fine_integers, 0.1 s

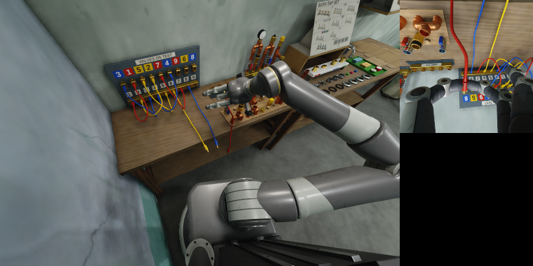R 517 -31 227, 61 29 -73, -30 94 12, 6, tips 0 -19 158, 30 94 176, 0 11 160, -30 94 176. Base. Camera 11 148 691, 56 -6 -83, -11 -99 0
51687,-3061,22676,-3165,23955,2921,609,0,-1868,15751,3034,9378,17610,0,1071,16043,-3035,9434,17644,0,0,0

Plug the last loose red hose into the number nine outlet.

52103,-2914,17463,-3154,24038,2953,0,0,-562,14946,3034,9388,17602,0,-912,14916,-3034,9427,17650,24,0,2
